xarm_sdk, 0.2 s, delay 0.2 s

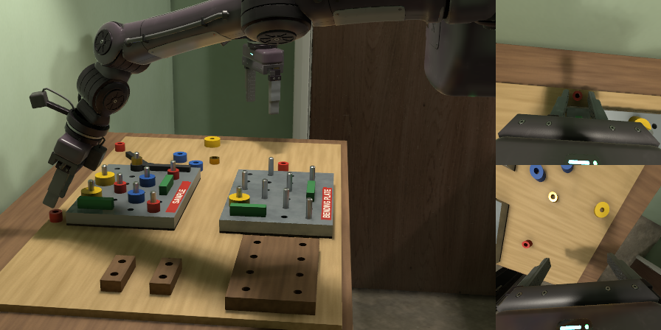R 444 -334 119, 0 0 -100, 50 -87 0, 110. L 751 103 59, 45 0 -89, 0 -100 0, 36. Base. Camera 297 1242 523, 11 -94 -33, -99 -11 0
right.set_servo_cartesian([443.8, -334.5, 119.0, -180.0, 0.1, 29.9])
right.set_gripper_position(850)
left.set_servo_cartesian([751.4, 102.7, 59.4, 180.0, -26.8, 0.1])
left.set_gripper_position(278)
base.move(0.0, 0.0, 0.0)

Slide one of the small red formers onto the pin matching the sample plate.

right.set_servo_cartesian([443.8, -334.4, 119.1, -180.0, 0.1, 29.9])
left.set_servo_cartesian([750.8, 103.3, 51.3, 180.0, -26.8, 0.1])
base.move(0.0, 0.1, 0.0)
